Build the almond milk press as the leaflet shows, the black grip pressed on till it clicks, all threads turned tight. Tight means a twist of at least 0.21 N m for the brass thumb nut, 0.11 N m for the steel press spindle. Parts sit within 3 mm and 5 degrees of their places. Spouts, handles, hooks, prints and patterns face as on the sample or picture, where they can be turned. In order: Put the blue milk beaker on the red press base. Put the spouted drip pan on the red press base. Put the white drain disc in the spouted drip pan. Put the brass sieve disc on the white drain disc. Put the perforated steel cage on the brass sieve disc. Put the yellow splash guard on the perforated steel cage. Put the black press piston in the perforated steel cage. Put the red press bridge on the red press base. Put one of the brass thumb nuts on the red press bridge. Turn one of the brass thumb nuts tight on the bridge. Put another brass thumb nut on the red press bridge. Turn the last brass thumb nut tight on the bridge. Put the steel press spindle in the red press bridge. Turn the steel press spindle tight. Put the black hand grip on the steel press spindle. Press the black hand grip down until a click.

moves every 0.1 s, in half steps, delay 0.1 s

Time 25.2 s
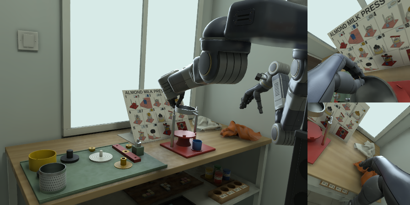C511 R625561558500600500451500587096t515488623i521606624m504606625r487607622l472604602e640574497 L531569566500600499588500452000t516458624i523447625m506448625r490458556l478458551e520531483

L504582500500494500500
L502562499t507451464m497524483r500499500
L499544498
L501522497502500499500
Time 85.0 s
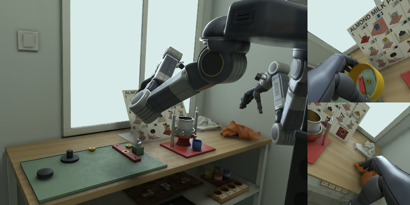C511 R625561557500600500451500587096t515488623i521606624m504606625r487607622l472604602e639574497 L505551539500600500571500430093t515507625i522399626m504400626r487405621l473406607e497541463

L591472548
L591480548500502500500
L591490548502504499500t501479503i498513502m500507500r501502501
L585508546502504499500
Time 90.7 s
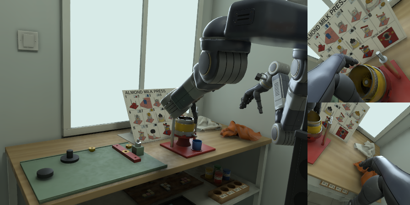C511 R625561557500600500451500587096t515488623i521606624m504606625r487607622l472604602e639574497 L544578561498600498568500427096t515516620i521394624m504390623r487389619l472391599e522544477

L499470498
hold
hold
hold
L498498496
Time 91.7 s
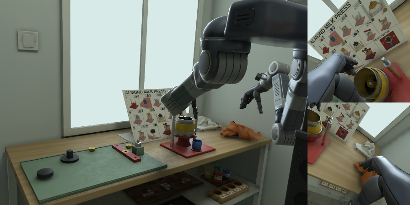C511 R625561557500600500451500587096t515488623i521606624m504606625r487607622l472604602e639574497 L544573561498600498568500426078t515514622i517397625m505447600r488444607l472432606e522542478

Lr502516460l506529455
Lr501502482l502506472
Lm500501494
Ll500499497
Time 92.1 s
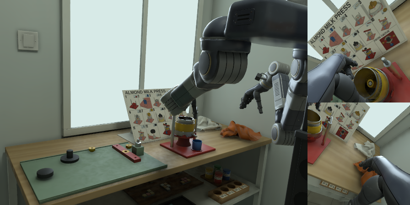C511 R625561557500600500451500587096t515488623i521606624m504606625r487607622l472604602e639574497 L544573561498600498568500426070t515512623i515398625m506456578r490460567l479461561e522542478

Ll500500499
hold
hold
L488488488t500492502i499503501
L474476476t500483501i499511500
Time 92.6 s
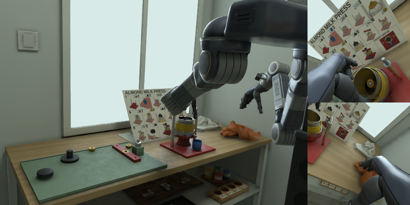C511 R625561557500600500451500587096t515488623i521606624m504606625r487607622l472604602e639574497 L544573561498600498568500426070t515512623i515399625m506457575r490460566l479461560e522542478

L457474462t500484501i500510500
L442476451t500489500i500508499e448514466
L429486442500502500500t500488500i500510500e440520452
L419498435t500487500i500512500e440530439
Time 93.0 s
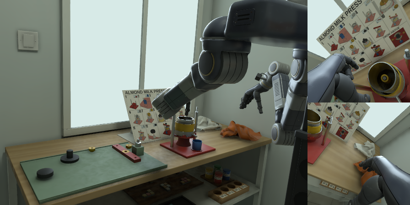C511 R625561557500600500451500587096t515488623i521606624m504606625r487607622l472604602e639574497 L531568550498600498567500426043t515492624i515413625m506457575r490460566l479461560e510546470

L412508434499502498500i500511500e447536429
L411516436t500497500i500502500m500500499r500500499l500500499e454538424
L412522438500502500500t501491499i501509499m500500497r500499498l500499498e461536421
L412522438t500502500i500501500m500499500r500499500l500499500e468532418
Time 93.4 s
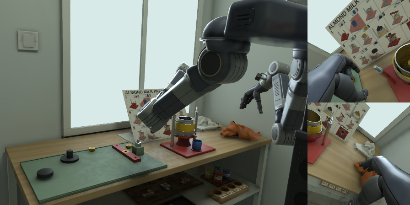C511 R625561557500600500451500587096t515488623i521606624m504606625r487607622l472604602e639574497 L512571536499600498566500425027t515482624i515423625m506457573r490460565l479461559e500554453

L409522442500502500500t501494499i501510499m500500499r500500499l501500500e476528419
L408522444t500502500i500499500m500500501r500500501e483526422
L408522444m500500501e490524426
L407520447500502500500r500500501e494518431
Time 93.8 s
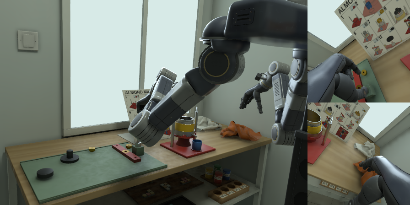C511 R625561557500600500451500587096t515488623i521606624m504606625r487607622l472604602e639574497 L491576524499600498565499424024t515480624i516427625m506457574r490460566l479461559e496560435

L406520449e494514437
L404520450e496510445
L403522453502502499500e496506451
L402520455e495500459
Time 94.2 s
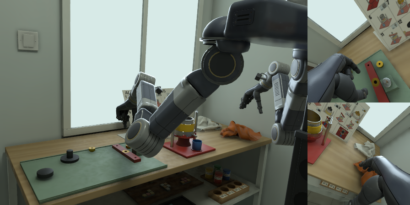C511 R625561557500600500451500587096t515488623i521606624m504606625r487607622l472604602e639574497 L470581513500600499564500423026t515482624i515425625m506456574r490460566l479461559e495562422

L400520456e492494466
L401520458
L400520461500502500500
L401520463
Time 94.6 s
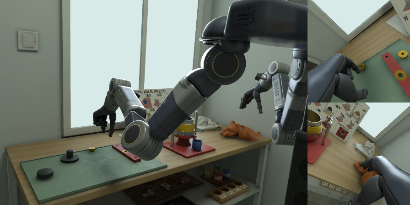C511 R625561557500600500451500587096t515488623i521606624m504606625r487607622l472604602e639574497 L448586504500600499563499423026t515482624i515425625m506456574r490460566l479461559e493560416

L400520465
L401520469503500501500e472472497
L411522471503502501500
L423524475
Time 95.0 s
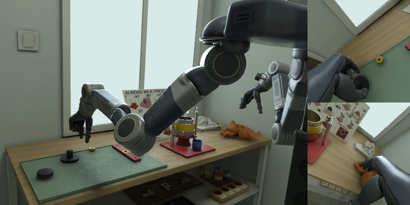C511 R624561557500600500451500587096t515488623i521606624m504606625r487607622l472604602e639574497 L428590498500600500563500422026t515482624i515425625m506456574r490460566l479461559e489556415

L445524485
L466520491
L485512496
hold
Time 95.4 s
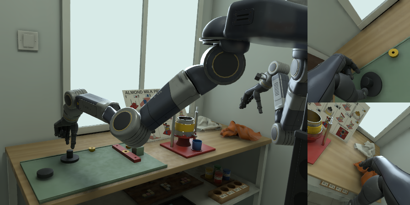C511 R624561557500600500451500587096t515488623i521606624m504606625r487607622l472604602e639574497 L417596494500600500562500422026t515482624i515425625m506456574r490460566l479461559e485552418

hold
hold
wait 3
L504498500
hold
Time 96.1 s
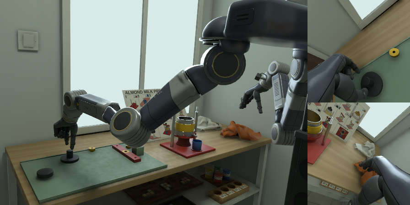C511 R624561557500600500451500587096t515488623i521606624m504606625r487607622l472604602e639574497 L417596494500600500562500422026t515482624i515425625m506456574r490460566l479461559e485552418

hold
hold
L503514501
L503530501
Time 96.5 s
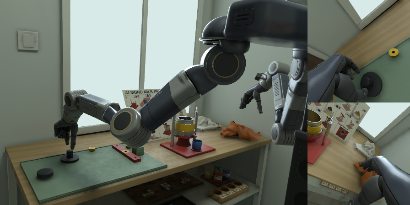C511 R625560557500600500451500587096t515488623i521606624m504606625r487607622l472604602e639574497 L417597495500600500562500422026t515482624i515425625m506456574r490460566l479461559e486553418

L504532498
L504524498
L502512499
hold
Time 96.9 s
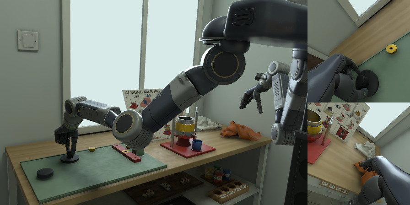C511 R624561557500600500451500587096t515488623i521606624m504606625r487607622l472604602e639574497 L417603495500600500562500422026t515482624i515425625m506456574r490460566l479461559e487554418

L502498499
hold
Lt500496500i500503500
Lt500495500i500504500
Lt500495500
Lt500496500i500504500
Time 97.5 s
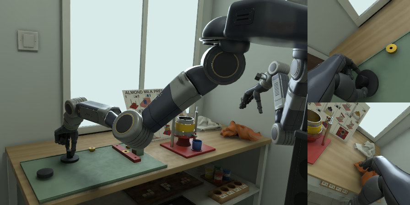C511 R624561557500600500451500587096t515488623i521606624m504606625r487607622l472604602e639574497 L417603495500600500562500422021t515478624i516428625m506456574r490460566l479461559e487554418

Lt500497500i500504500
Lt499497500i499504500
Lt499497500i499504500
Lt500497500i500504500
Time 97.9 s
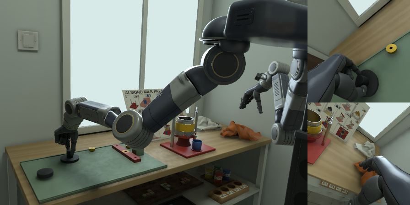C511 R624561557500600500451500587096t515488623i521606624m504606625r487607622l472604602e639574497 L417603495500600500562500422015t515474624i515432625m506456574r490460566l479461559e487554418

Lt500497500i500505500
Lt500499500i500501500
Lt501495499i501506499m500500499r500500499
Lt501488497i502512496m500500497r500500497l500500498
L504496498t502483495i503517494
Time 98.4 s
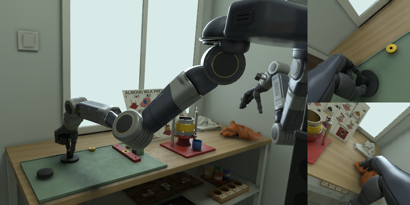C511 R624561557500600500451500587096t515488623i521606624m504606625r487607622l472604602e639574497 L417603495500600500562500422012t515472624i515435626m506456574r490460565l479461559e487554418

L511488504i502515495m500500497r500500497l500500497
L521476508t502483495i502515495m500500497r500500497
L538466518m500500497r500500497l501499498
L555460526m500500497r500500497l501499498e505506496
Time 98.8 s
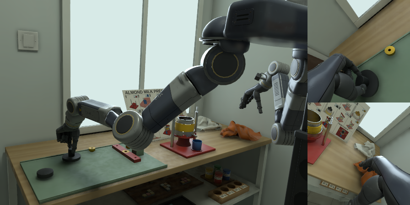C511 R624561557500600500451500587096t515488623i521606624m504606625r487607622l472604602e639574497 L420599496500600500562500422010t515472624i516436625m506456569r490460561l479461556e488555418

L570456535e505506498
L580454539m500500497r500499497l500500498
L586454543
L586456543m500500497l500500498
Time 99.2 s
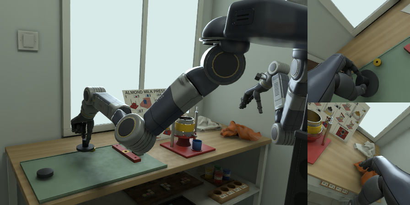C511 R624560557500600500451500587096t515488623i521606624m504606625r487607622l472604602e639574497 L436590505499600500562500422010t515471624i516436625m506456566r491459558l479460553e490558418

L586456543500502500500r499499498l500499498
L586456543e497494528
L586456543m500499498r499499499e495490533
L586454543e495488539
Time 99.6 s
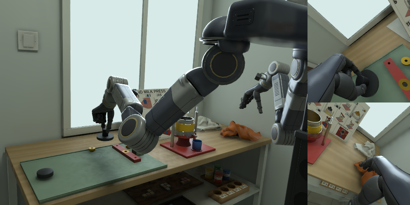C511 R625561557500600500451500587096t515488623i521606624m504606625r487607622l472604602e639574497 L455581515499600500562501422010t515471624i516436625m506456564r490458556l479459551e490557424

L588454542e496486545
L586456543e496482552
L586456543e497478558
L586456543e500476561
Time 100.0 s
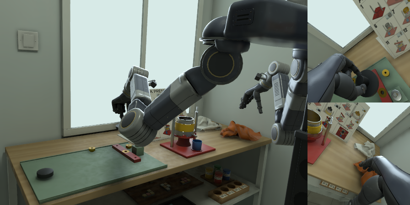C511 R625561557500600500451500587096t515488623i521606624m504606625r487607622l472604602e639574497 L474571525499600500562501422011t515471624i516436625m506455562r490458556l478459551e490554435

L586454543e505472566
L586454543e508468568
L586454541e512466571
L586454541499502498500e519464573
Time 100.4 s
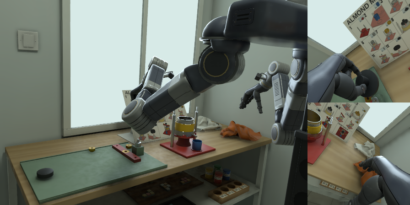C511 R625561557500600500451500587096t515488623i521606624m504606625r487607622l472604602e639574497 L493561535499600500562501422011t515471624i516436625m506455562r490458556l478459551e491547449

L586454541e525462572
L586456541e531460571
L586462543e537462569
L586470543e544464566
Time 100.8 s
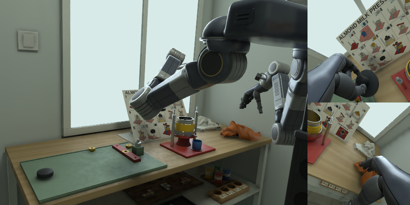C511 R625561557500600500451500587096t515488623i521606624m504606625r487607622l472604602e639574497 L512552545500600500561500421011t515471624i516436625m506455562r490458556l478459551e498539465

L588484542e550470559
L588498542e556476552
L583516540e555486541
L572532536
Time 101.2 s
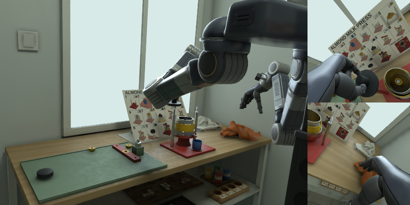C511 R625561557500600500451500587096t515488623i521606624m504606625r487607622l472604602e639574497 L532550555500600499561499421011t515471624i516436625m506455562r490458556l478459551e510534477

L555546526
L540552517
L524546509
L512536501
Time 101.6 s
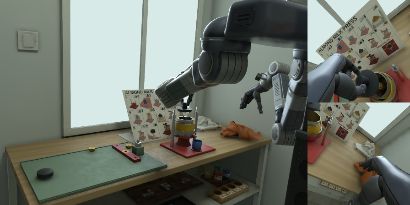C511 R625561558500600500451500587096t515488623i521606624m504606625r487607622l472604602e639574497 L543560561500600500561500421011t515471624i516436625m506455562r490458556l478459551e517537479

L502518499
hold
hold
L500498496
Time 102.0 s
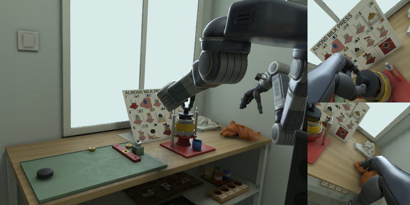C511 R625561557500600500451500587096t515488623i521606624m504606625r487607622l472604602e639574497 L544564562500600500561500421011t515471624i516436625m506455562r490458556l478459551e517538479

L500500496
L500508496501500502500
L500516496t503483495r500499499l500499500
L500516496
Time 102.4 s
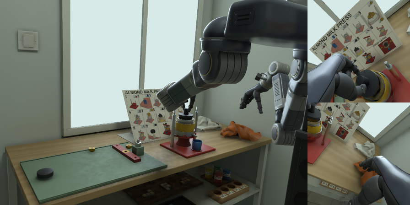C511 R625561557500600500451500587096t515488623i521606624m504606625r487607622l472604602e639574497 L544566561500600500561500421011t515471624i516436625m506455562r490458556l478459551e518539478

L498514496
hold
hold
hold
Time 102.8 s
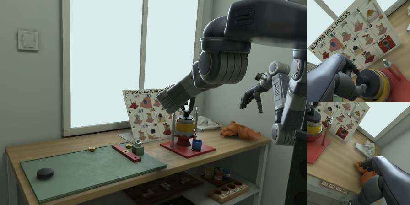C511 R625561557500600500451500587096t515488623i521606624m504606625r487607622l472604602e639574497 L544568561499600500561500421011t516471624i516436625m506455562r490457556l478458551e518540477

hold
hold
L499512498
L499524498
L500532496
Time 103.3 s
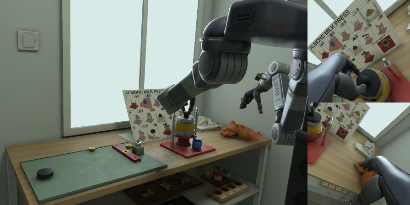C511 R625561557500600500451500587096t515488623i521606624m504606625r487607622l472604602e639574497 L544571561500600500561500421011t516471624i516436625m506455562r490457556l478458551e518541477

L500532496
L498528496e498506495
L498518496
hold
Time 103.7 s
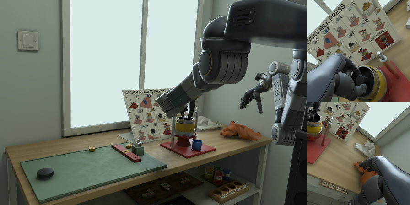C511 R625561557500600500451500587096t515488623i521606624m504606625r487607622l472604602e639574497 L544577561499600500561500421011t516471624i516436625m506455562r490457556l478458551e518543475

L499500498
hold
hold
L498500496t501487497i501511497
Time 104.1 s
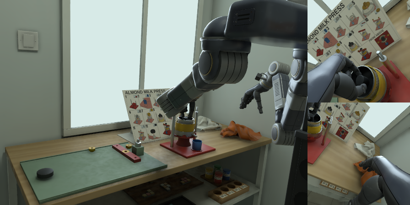C511 R625561557500600500451500587096t515488623i521606624m504606625r487607622l472604602e639574497 L544577561499600500561500421011t516471624i516436625m506455562r490457556l478458551e518543475

Lt500496499i500504499
Lt500501500i500499500
Lt500502500i500498500
Lt500503500
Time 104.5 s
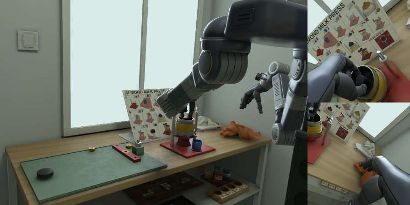C511 R625561557500600500451500587096t515488623i521606624m504606625r487607622l472604602e639574497 L544577561499600500561500421013t516473624i515434625m506455562r490457556l478458551e518543475

Lt500502500i500499500
hold
L499490498m500501502r500501501l500501501
L499482498i500499500m500501506r500501502l500500503
L501476497t499501500i500498500r500500505l500501504
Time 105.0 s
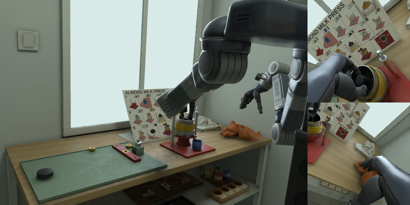C511 R625561557500600500451500587096t515488623i521606624m504606625r487607622l472604602e639574497 L544576561499600500561500421015t516475624i515433625m506456563r490458556l478458552e517543476

L501478497m500501504r500501504l501502506
L499486498m500502504r500501507
L498494496m500501504l500500502
Lm500500502r500501503l500500502
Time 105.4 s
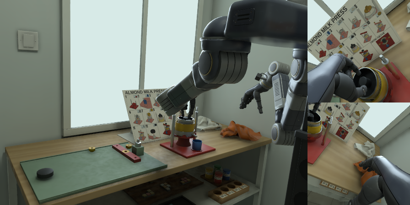C511 R625561557500600500451500587096t515488623i521606624m504606625r487607622l472604602e639574497 L544573561499600500561500421016t515475624i515431625m506458570r490459563l478460558e517542476

Lm500500502r500500502
Lm500500502r500500501
hold
Lm500499501
L498500495m500499501l501501500
hold
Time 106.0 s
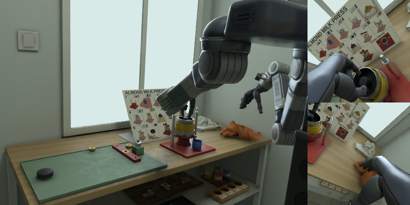C511 R625561557500600500451500587096t515488623i521606624m504606625r487607622l472604602e639574497 L544573561500600500561500421016t515475624i515431625m506458573r490460566l478460559e517542476

Lm500499501
L499498498
hold
Lt500501501i500498501m500500501
Lt500509502i501489502m499499512
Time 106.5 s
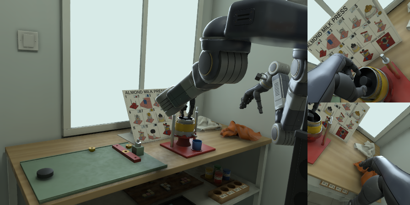C511 R625561557500600500451500587096t515488623i521606624m504606625r487607622l472604602e639574497 L544573561499600500561500421018t515476624i515430626m507457574r490460566l479461559e517542476

Lt500521502i503477502m498488533
Lt500530499i507470499m498461546
Lt500527497i506476497m501442536
Li505487497m502455516
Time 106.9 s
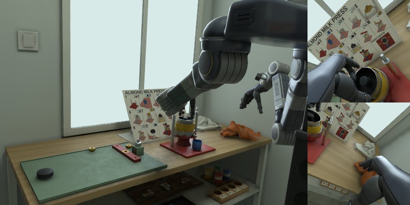C511 R625561557500600500451500587096t515488623i521606624m504606625r487607622l472604602e639574497 L544573561499600500561500421081t515505625i521399626m504421623r490460566l479461559e517542476

Lm502473502
hold
hold
hold
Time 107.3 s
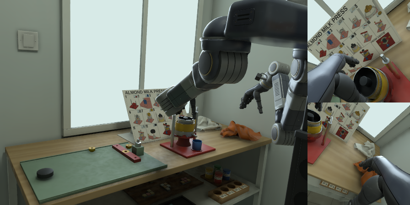C511 R625561557500600500451500587096t515488623i521606624m504606625r487607622l472604602e639574497 L544573561499600500561500421096t515512623i524395625m506394626r490460566l479461559e517542476

L490486491500494500500t500488502i500509501m500508500
L477470486500486500500t500484502i500512501m500512500
L462460477500478500500t500486501i500511500m500511500
L450456470500470500500t500491499i500509499m500512499
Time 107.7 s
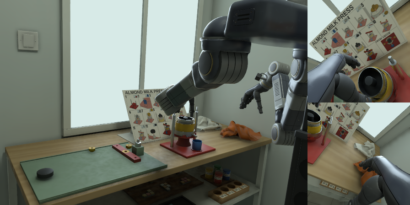C511 R625561557500600500451500587096t515488623i521606624m504606625r487607622l472604602e639574497 L539568558499600500569500427076t515497625i523407626m506405625r490460566l479461559e516541476

L436454463500462500500t500492500i500510500m500512500
L427460458500456500500t500496500i500510500m500512500e473486494
L422476456500454500500t500495500i500505500m500505500
L422494456500454500500t500498500i500503500m500503500
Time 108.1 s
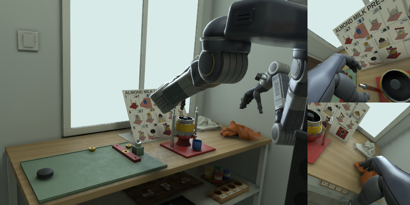C511 R625561557500600500451500587096t515488623i521606624m504606625r487607622l472604602e639574497 L526560551500600500586500449058t515491625i523418626m506418625r490460566l479461559e512539475

L422518456498454501500t500497500
L424538457498454501500t500499500
L427552458500456500500t500493499i500504499m500504499r500500499l500499499
L430560459500456500500t500499500i500501500m500501500r500500501l500499500e485526471
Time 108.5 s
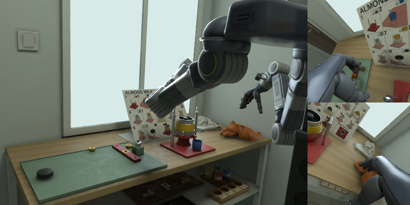C511 R625561557500600500451500587096t515488623i521606624m504606625r487607622l472604602e639574497 L507567540500600500599500486051t515487625i523421625m506420625r490460566l479461559e507545468

L432562460500456500500i500499500m500499500l500500501
L430560459498458501500r500500501
L430560459498458501500m500499500
L430562461500456500500
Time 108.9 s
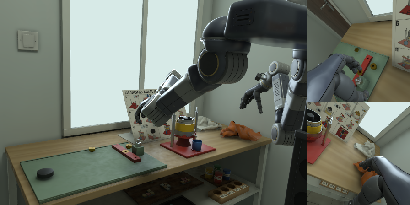C511 R625561557500600500451500587096t515488623i521606624m504606625r487607622l472604602e639574497 L492581531500600499598500519052t515487625i523420625m506419625r490460567l479461560e505550462

L430560461501456502500
L432558460501458502500
L440556463500462500500
L450552470500468500500e495498498
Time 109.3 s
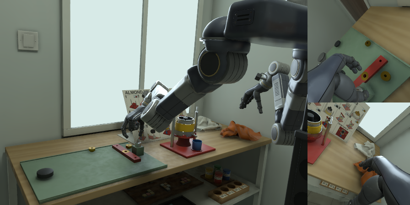C511 R625561557500600500451500587096t515488623i521606624m504606625r487607622l472604602e639574497 L478593524500600500589500546052t515487625i523420625m506419625r490460567l478461560e505553459

L464544478501478502500
L477534486501486502500
L490518491
L498504496500498500500
